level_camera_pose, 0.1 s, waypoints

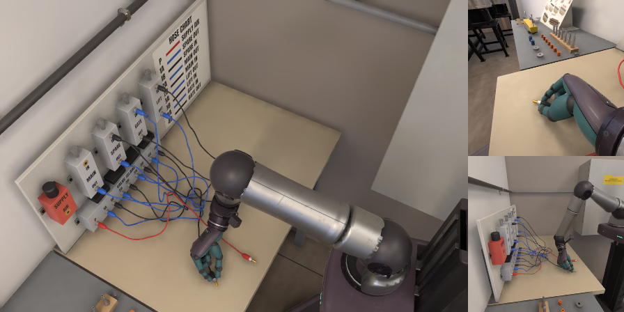R -63 1266 521, 25 79 -56, -91 0 -40, 1, tips 16 34 124, 16 57 126, 7 44 65, -10 41 57, -21 40 52. Base. Camera 1280, 0 80 59, 100 0 0
R484817380525579444409500460001t500500500i500500500m500500500r500500500l500500500 B500500500

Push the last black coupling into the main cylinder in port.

R485816380526579444410500457000t500512496i502489496m500501498r499501499l500500499
